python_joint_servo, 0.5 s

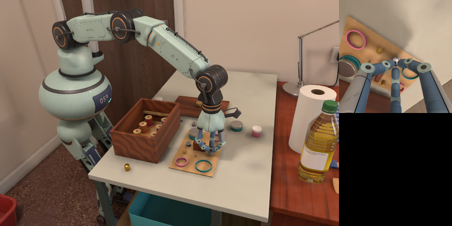R joints 18 68 44 2 62 68, 645 -218 844, 1 0 -100, 5 -100 0, 8, tips 0 -10 145, 11 7 145, -11 6 145. Torso joints 303. Base. Camera 794 -931 1426, -33 79 -52, 94 34 -7
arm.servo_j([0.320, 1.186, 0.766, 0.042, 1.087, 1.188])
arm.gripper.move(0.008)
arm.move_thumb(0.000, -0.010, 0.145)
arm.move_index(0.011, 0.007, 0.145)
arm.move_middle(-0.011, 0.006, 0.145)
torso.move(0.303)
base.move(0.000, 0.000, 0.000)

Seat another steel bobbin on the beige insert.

arm.servo_j([0.319, 1.226, 0.739, 0.043, 1.074, 1.188])
arm.gripper.move(0.000)
arm.move_thumb(0.000, 0.003, 0.139)
arm.move_index(-0.006, -0.004, 0.136)
arm.move_middle(0.006, -0.004, 0.136)
